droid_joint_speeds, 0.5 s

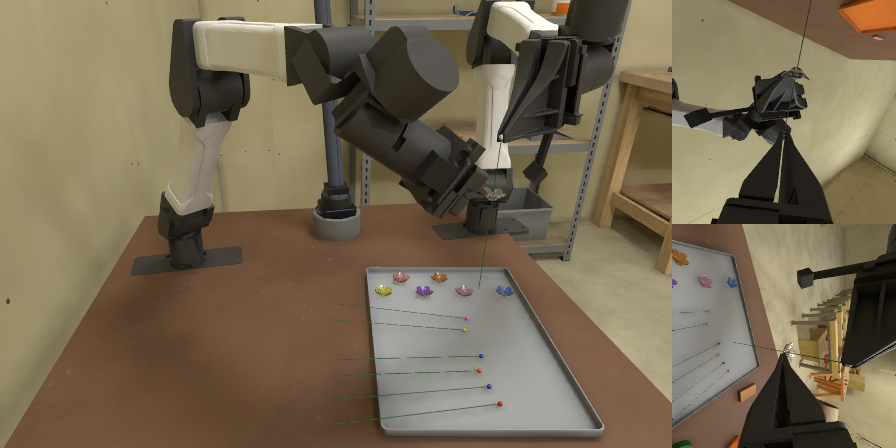R joints 32 30 60 49 49 54, 409 78 243, 8 82 -57, 7 56 82, 1. L joints 10 -16 118 -6 38 -6, 407 107 306, 47 -88 -6, 88 47 2, 4. Camera 881 -198 449, -88 20 -43, 22 98 0

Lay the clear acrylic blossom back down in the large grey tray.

[0.00, 0.00, 0.00, 0.00, 0.00, 0.00, 1.00, 0.00, 0.00, 0.25, -0.26, 0.00, 0.00, 1.00]
